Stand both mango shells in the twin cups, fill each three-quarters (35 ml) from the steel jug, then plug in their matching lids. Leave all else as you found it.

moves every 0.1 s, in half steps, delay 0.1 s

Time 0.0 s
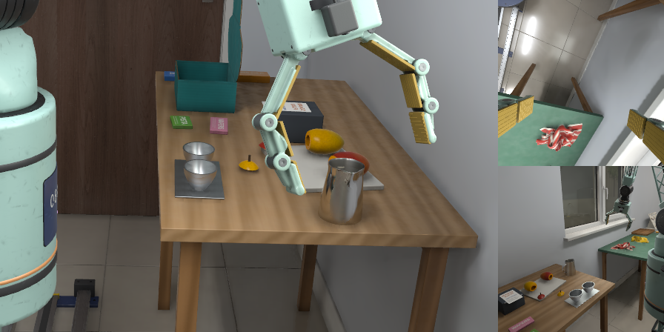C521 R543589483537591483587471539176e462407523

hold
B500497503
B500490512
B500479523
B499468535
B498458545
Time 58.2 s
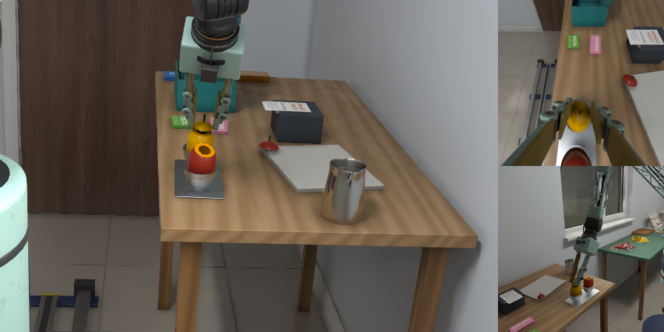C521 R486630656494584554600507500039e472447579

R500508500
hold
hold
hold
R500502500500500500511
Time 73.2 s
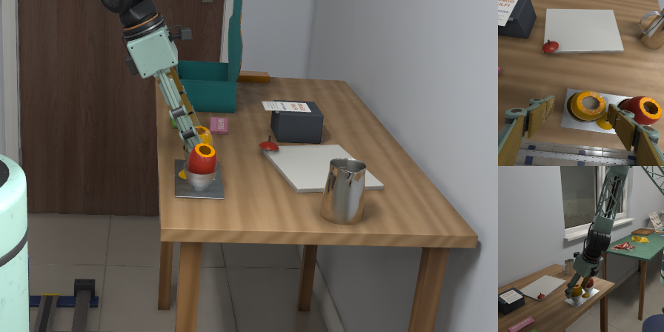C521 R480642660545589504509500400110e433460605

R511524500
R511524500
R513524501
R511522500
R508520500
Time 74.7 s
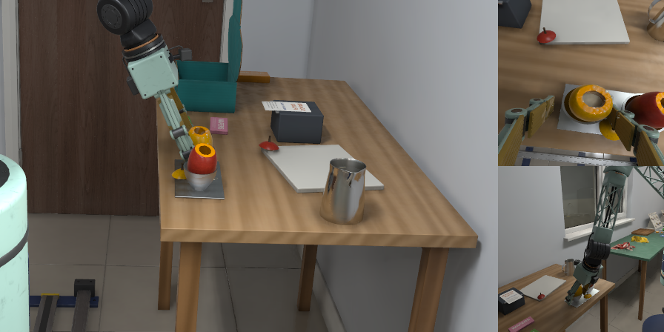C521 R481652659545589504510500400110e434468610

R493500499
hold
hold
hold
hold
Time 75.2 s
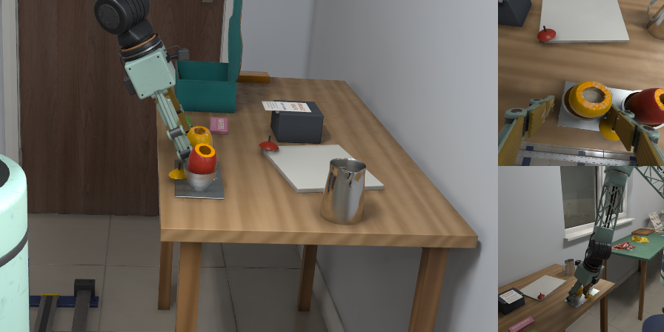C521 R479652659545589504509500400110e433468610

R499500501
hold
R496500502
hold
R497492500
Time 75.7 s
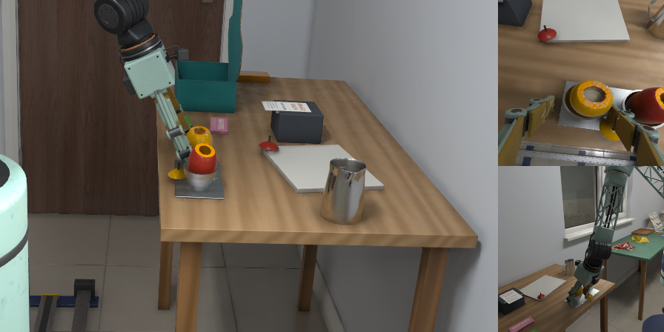C521 R479652659545589504509500400110e433468610

R497484500
R496476499
R493474499
R486466498
R474458498
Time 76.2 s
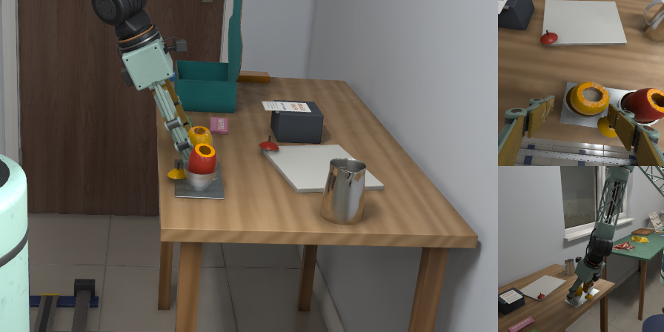C521 R478647659545589505510500400110e432464608

R459468494499500504500
R452490487499500510483
R460504473496500516500
R470508458498500520467
R486510445498500523500
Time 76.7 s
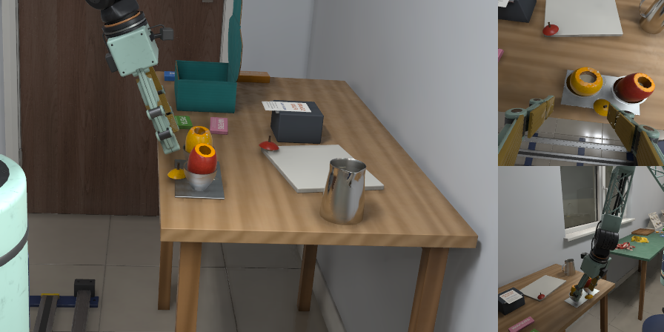C521 R467642655539592504510500400110e427457604

R500510442498500523460
R510510449498502520460
R514510461498502517460
R515508473498500511460
R512504481497500506500
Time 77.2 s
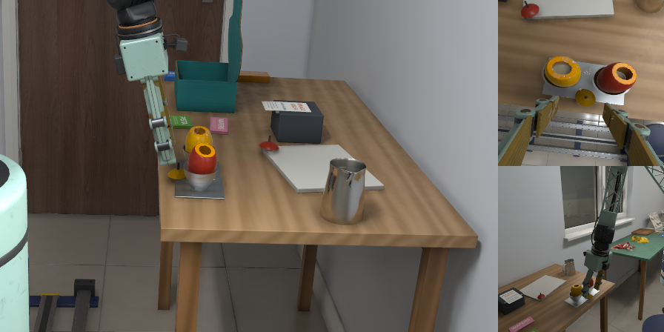C521 R468644643524597503510501400085e437452598

hold
hold
hold
hold
hold
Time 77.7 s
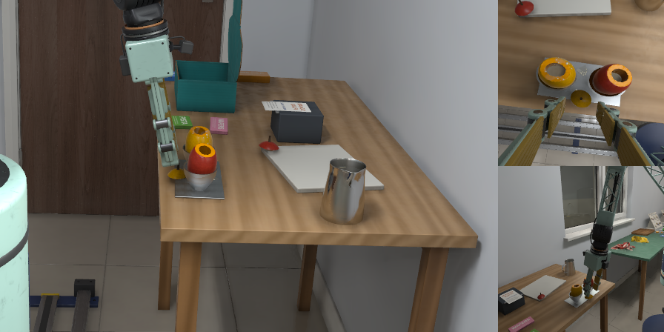C521 R469644641523597502510500400066e440452597

R504514501499502501497
R506528503500506503500
R509534503500506503495
R507530501
R506524503
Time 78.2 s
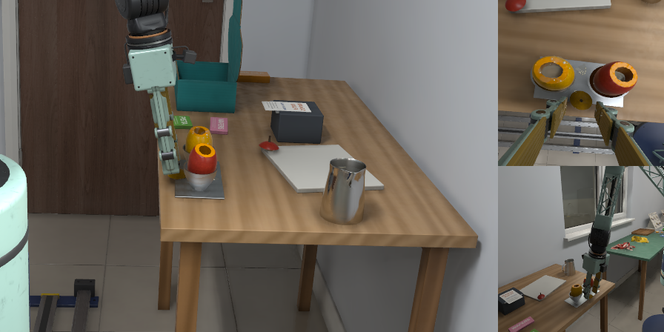C521 R470650642521598501506500400060e442456600

R504520501
R503514500
R503512500
hold
hold
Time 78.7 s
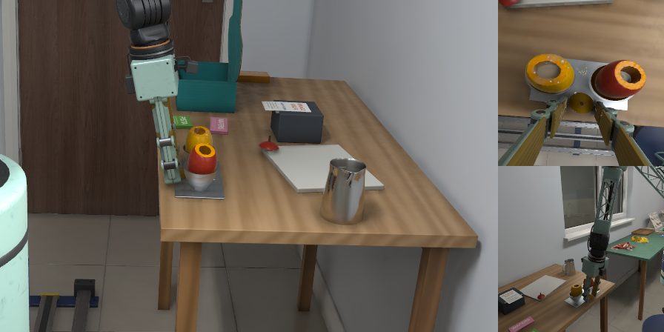C521 R471654642521598501506500400060e443460603

hold
R500500500500500500489
hold
hold
hold
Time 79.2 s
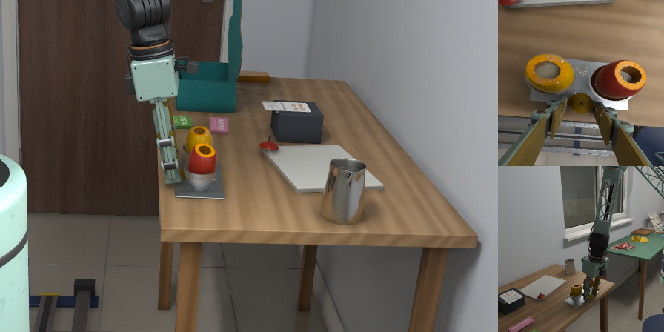C521 R471654642521598501506500400054e444460603

hold
hold
R500500500500500500497
R500500500500500500496
R500500500500500500490
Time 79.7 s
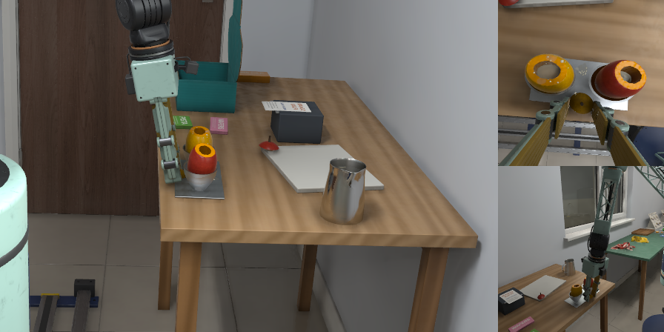C521 R471654642521598501506500400048e444460603

R500500500500500500510
hold
hold
hold
R500500500500500500491
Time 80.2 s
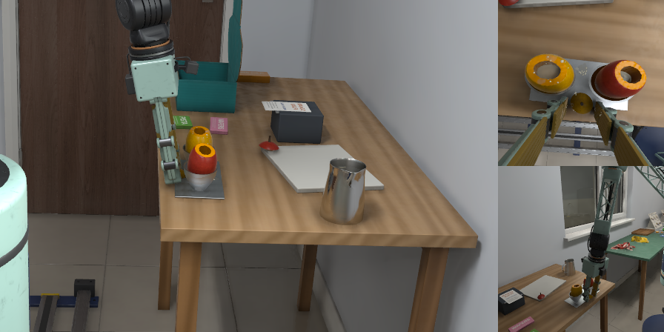C521 R471654642521598501506500400058e444460603

hold
hold
hold
R500500500500500500503
hold
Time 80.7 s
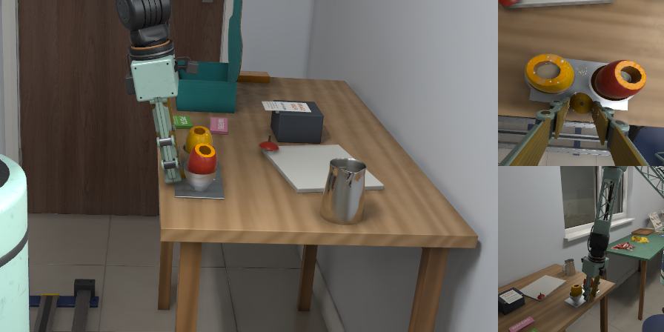C521 R471654642521598501506500400049e444460603

hold
R500500500500500500495
hold
hold
hold
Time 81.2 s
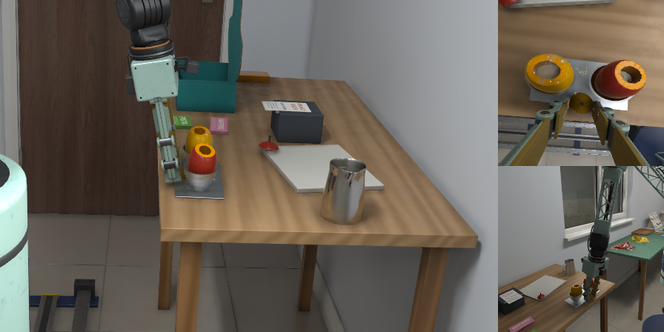C521 R471654642521598501506500400048e444460603

hold
R497488500
R496472499
R493452499
R493442499
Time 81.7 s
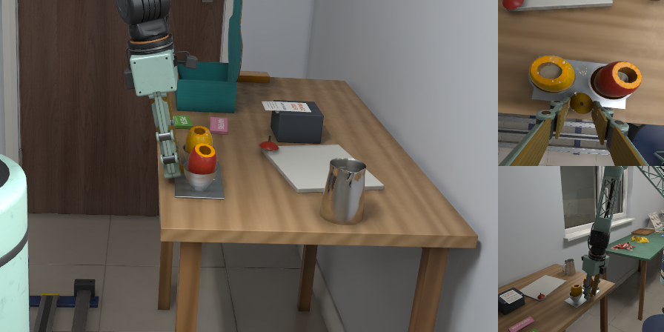C521 R471650642521598501506500400047e443458601

R493434499
R496430502500498500500
R506430508503494500500
R516436518506490500500
R532452530507488501500
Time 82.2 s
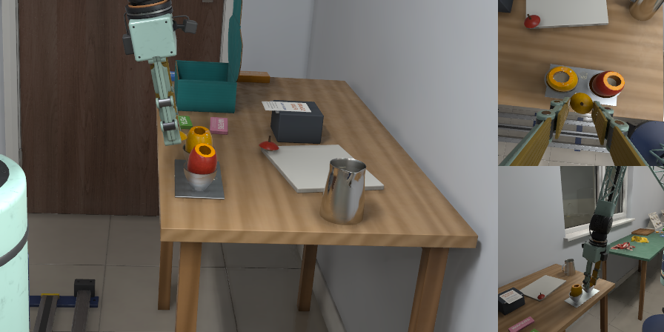C521 R470632643521598504510502401047e439444591

R541468541508488500500
R545488543507490498500
R539498537506492500500
R526502528
R516502515504498498500
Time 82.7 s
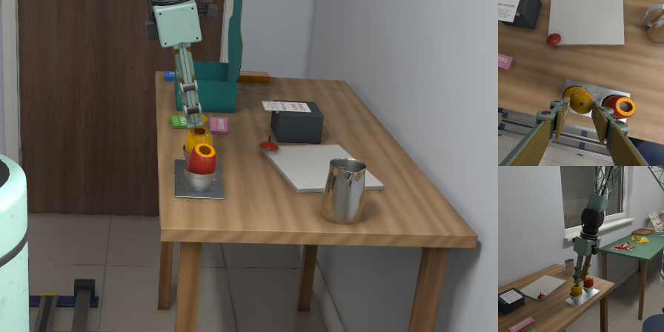C521 R480627653520597512519508402047e445442586

R507500507
hold
hold
hold
R499510501500494497500
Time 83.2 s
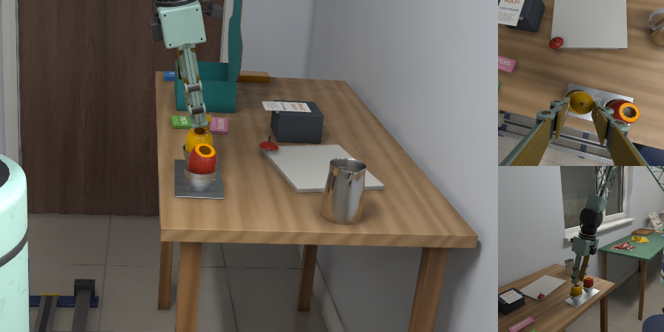C521 R482627654521597513519509402047e446443587

R496518502501490496500
R494522503500492497500
R497516503
R499512501500498500500
R500512500
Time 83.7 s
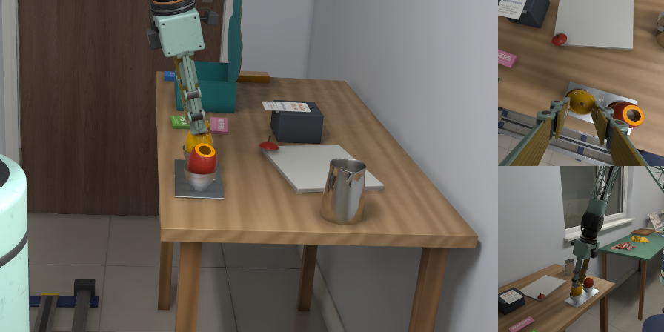C521 R481631655522597514525509404047e446445589

R500510500
R500510500
R500504500
hold
hold
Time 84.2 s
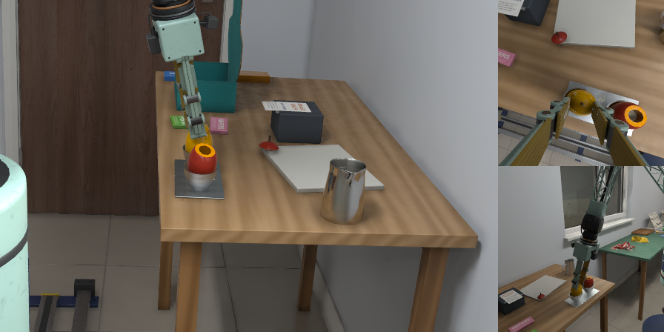C521 R481633655522597515525509404047e446446591

hold
hold
hold
hold
hold
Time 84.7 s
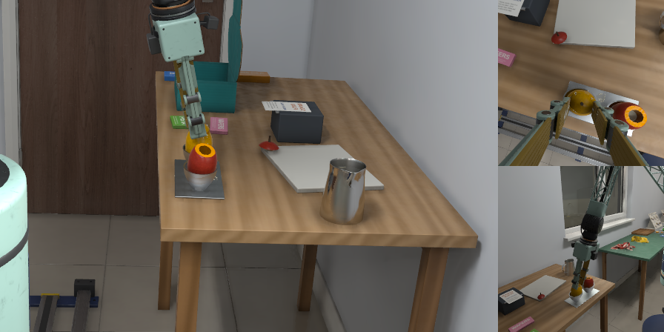C521 R481633655522597515525509404047e446446591

hold
R500500500500500500512
hold
hold
hold
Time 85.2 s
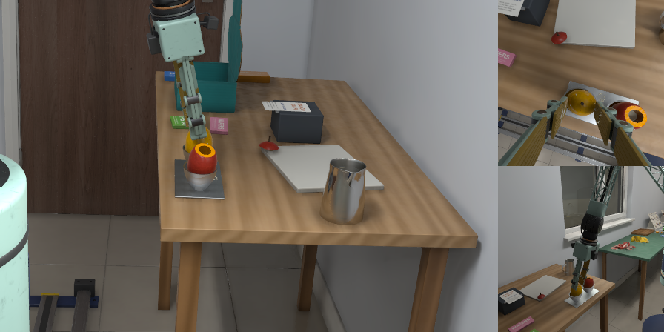C521 R481633655522597515525509404059e446446591

hold
hold
hold
hold
hold
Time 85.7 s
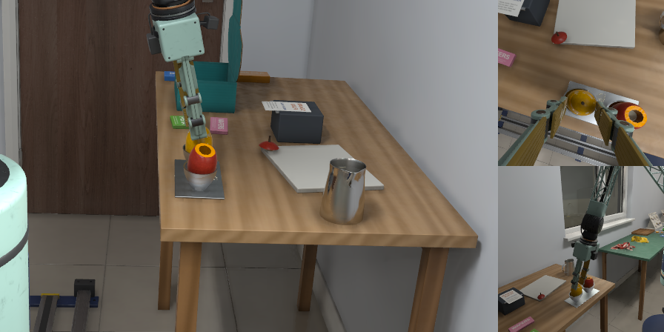C521 R481633655522597515525509404059e446446591

hold
hold
hold
hold
hold
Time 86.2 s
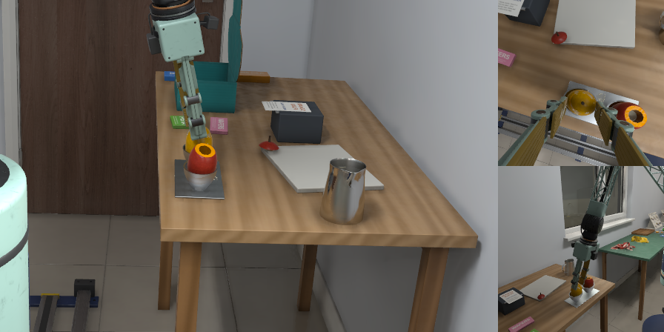C521 R481633655522597515525509404059e446446591

hold
hold
hold
hold
hold
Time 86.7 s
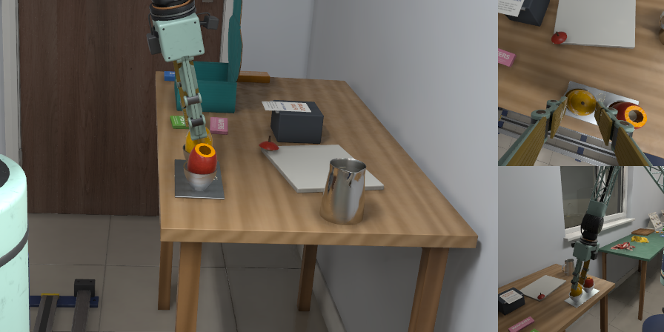C521 R481633655522597515525509404059e446446591

hold
hold
hold
hold
hold
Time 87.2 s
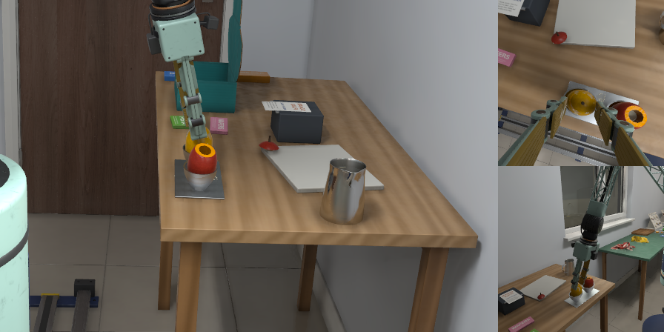C521 R481633655522597515525509404059e446446591

hold
hold
hold
R500490497
R500480494
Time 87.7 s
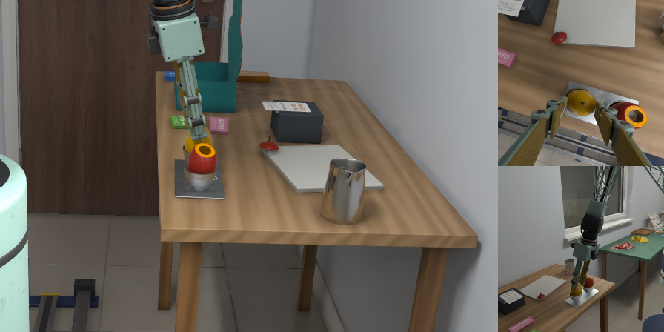C521 R481633655522597515525509404059e446446591

R501480496
R501492499
R500498500
hold
hold
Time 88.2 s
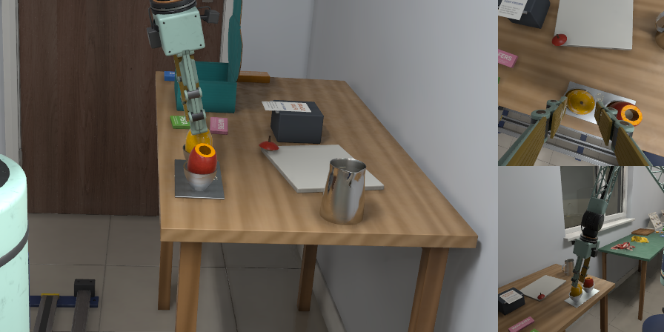C521 R481630654522597515525509404059e446444588

R501500501500500500467
hold
R500500500
hold
hold
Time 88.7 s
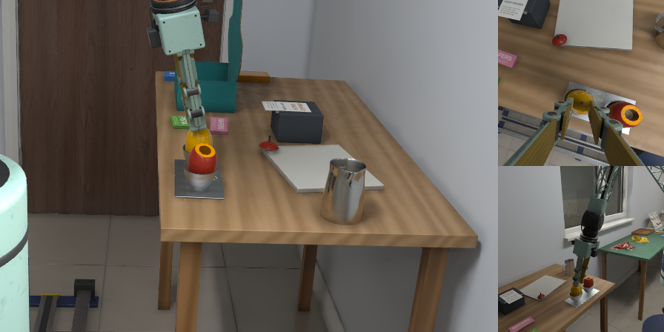C521 R481630654522597515525509404027e446444588

hold
R500502500
R500506500
R500508500
R500508500
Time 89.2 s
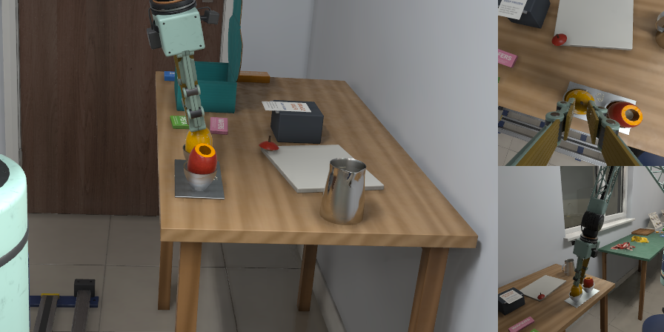C521 R481630654522597515525509404026e446444589

R500508500
hold
R501504501
hold
hold
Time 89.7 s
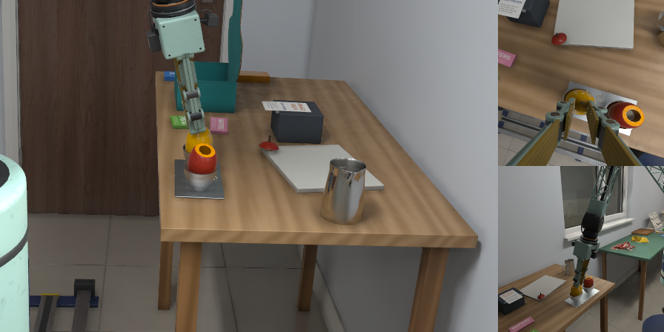C521 R481632654522596515525509404026e446445589

hold
hold
hold
hold
hold
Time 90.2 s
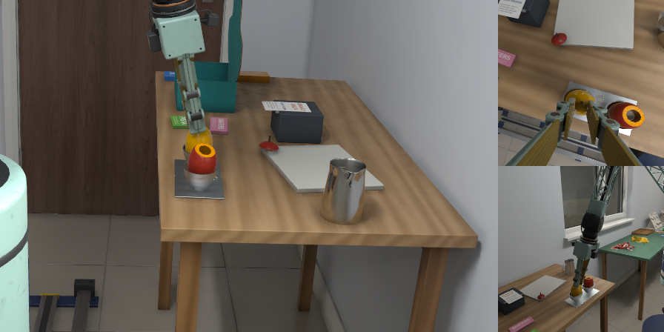C521 R481632654522596515525509404026e446445589

hold
hold
hold
hold
hold
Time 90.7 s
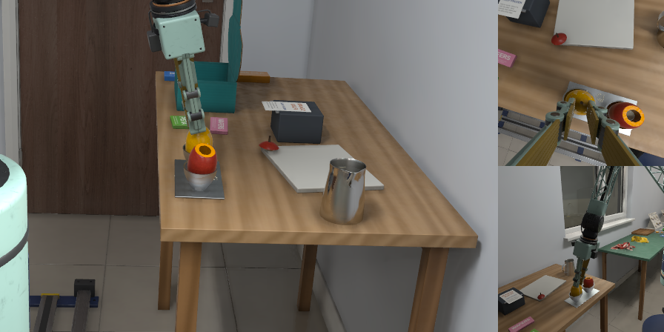C521 R481632654522596515525509404026e446445589

hold
hold
hold
R499480499500500500504
R500456494500494500511
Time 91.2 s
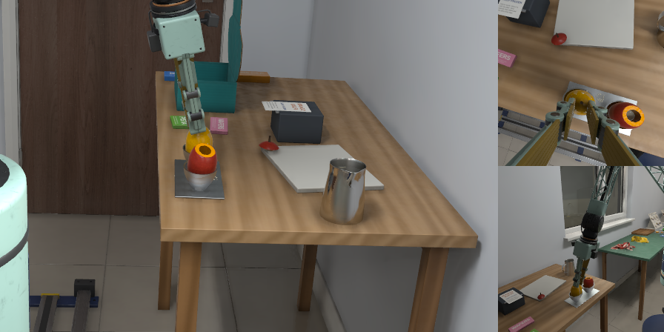C521 R481631654522597515525509404026e446445589

R501446487497472494500
R505456480497454492516
R509474470508456500500
R512484459520468511507
R514494450532480519500
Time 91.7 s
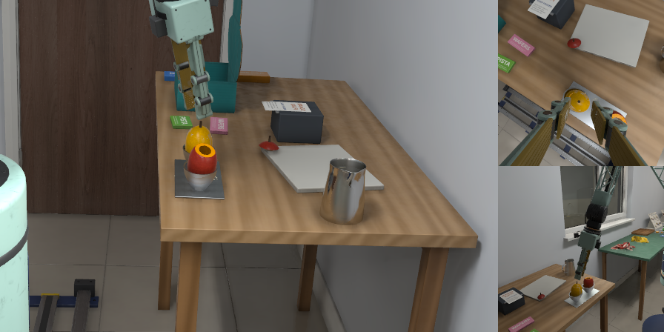C521 R482620649518595524552511415047e447436580

R511504447535484522506
R513510446527466509500
R510510449515444495507
R510512452509434484500
R514514453509432481507
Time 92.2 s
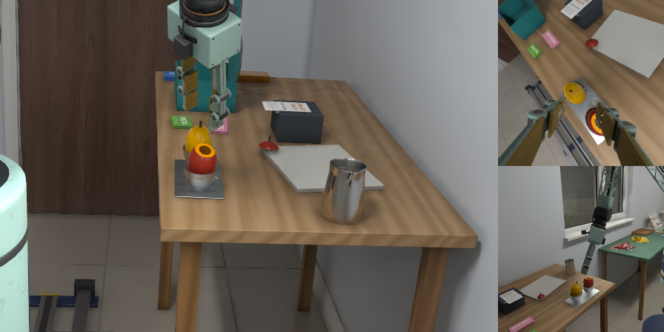C521 R486620636501588547576530442065e465433567

R514516453514432480500
R514516453515432481505
R513518457516440483500
R512520464515448484500
R508524471512462490500
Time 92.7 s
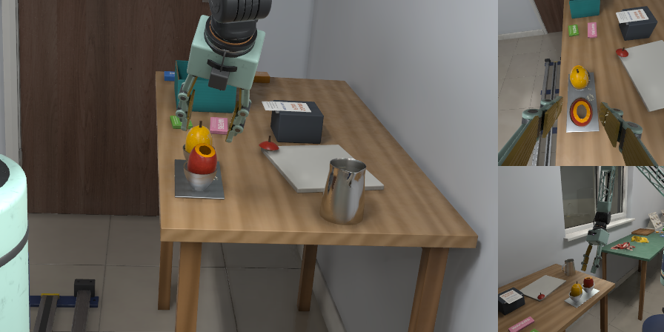C521 R490624624487583555599516500078e484438561

R505524480508474494500
R503520491503486497500
R500516500500494500500
hold
hold
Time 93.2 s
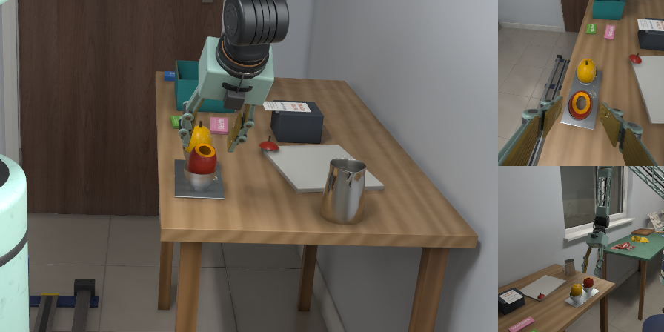C521 R491630621480580556598511518078e494445560

hold
hold
R497516506499504501497
R493528516497506503493
R492536523
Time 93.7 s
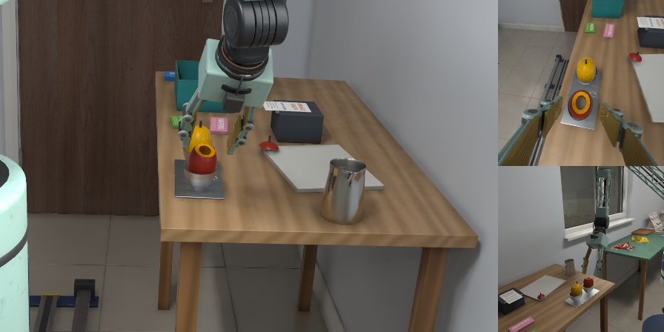C521 R491632622481581556598512516077e494446561

R492532523499502499500
R495528517
R496522516
R496514510
R497510506
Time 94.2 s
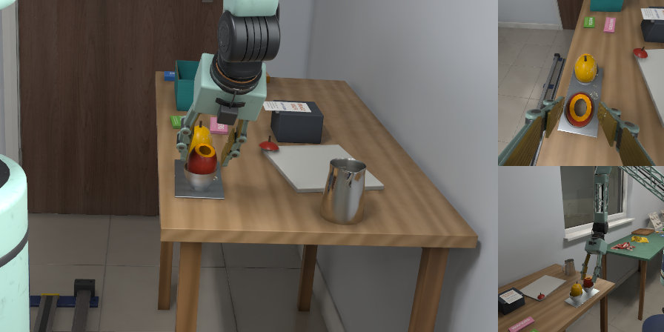C521 R489639627481581555598512515071e495453569

R500506503
hold
hold
R500498500500500500480
hold
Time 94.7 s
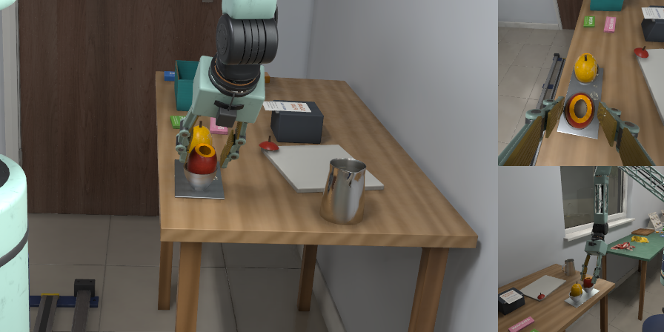C521 R489640627482581555598512515071e495454570

hold
hold
hold
hold
hold
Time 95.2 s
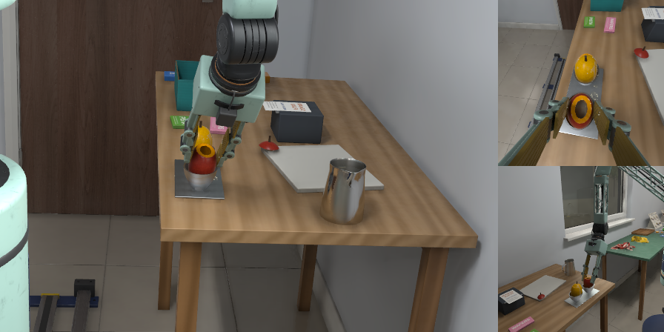C521 R489640627481581555598512515053e495454570

hold
R500498500
R499496501497500497500
R499494504491500495500
R497494506487502490500
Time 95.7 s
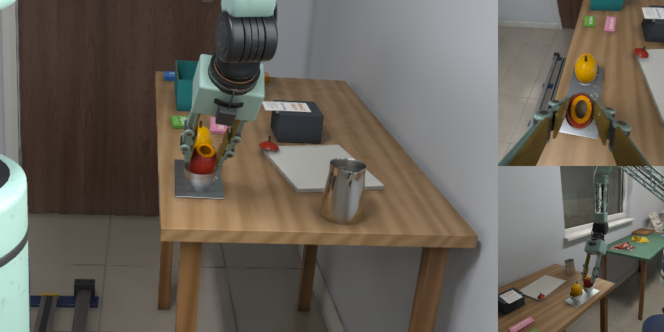C521 R489640628482582554598511515053e494454570

R496494507484502488500
R493496507483502486500
R495498509483504486500
R496498507484504488500
R496498507487502490500
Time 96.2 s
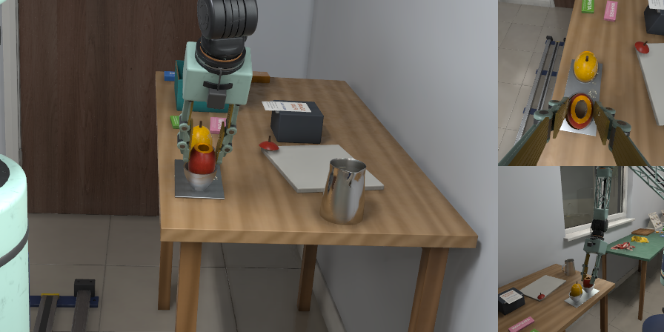C521 R487639630492590542599503512053e482448574

R499500504493502493500
R500502503
R500502500499500499500
R500504500
hold
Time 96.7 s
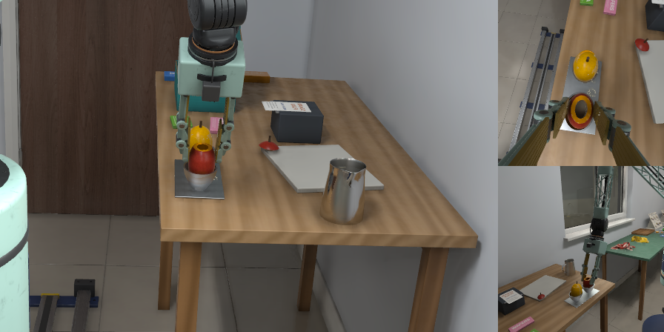C521 R487639630496593537599500511053e476446576

hold
R500502500
R500502500500500500519
hold
hold
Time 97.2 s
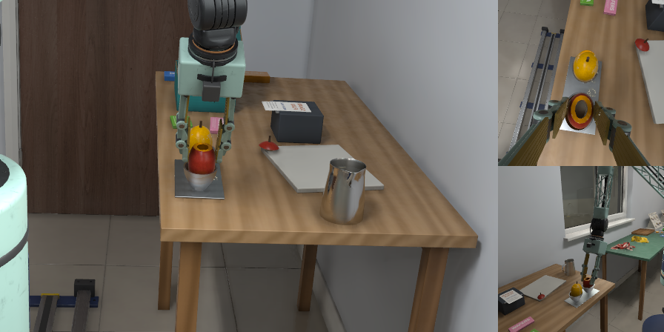C521 R487639630496593538599500511059e476446576

hold
hold
hold
hold
hold
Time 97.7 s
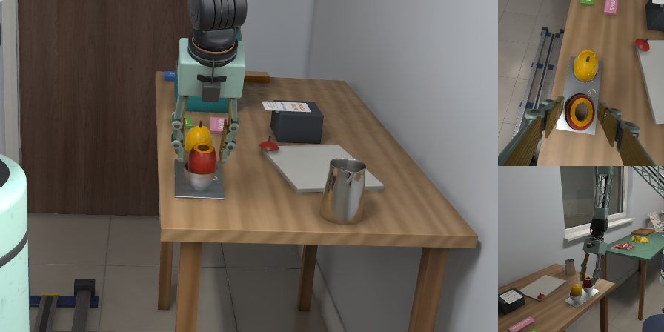C521 R487639630496593538599500511072e476446576

hold
hold
hold
R500478497
R503454494
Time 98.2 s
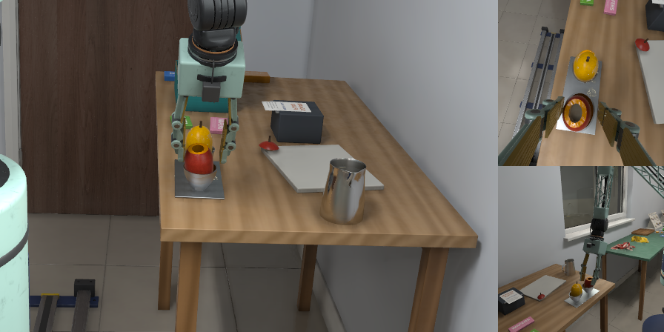C521 R487639630496593538599500511072e476446576

R513430504508496500500
R530426523516492501500
R551448551519486507500
R564476574520480511497
R575500590520474511500
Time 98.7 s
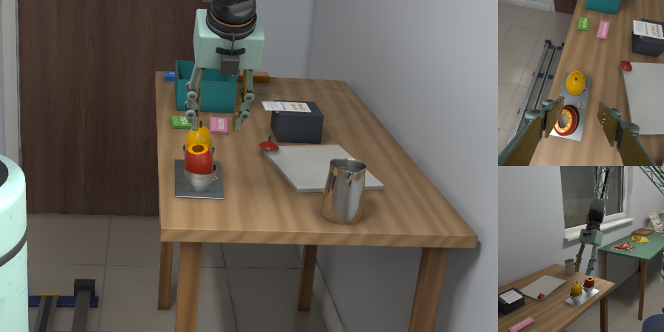C521 R495623637492588546598500518072e476437566

R576506591520472511500
R573510591519470509500
R575516593513466507500
R569520593509464503500
R568524591506464497500
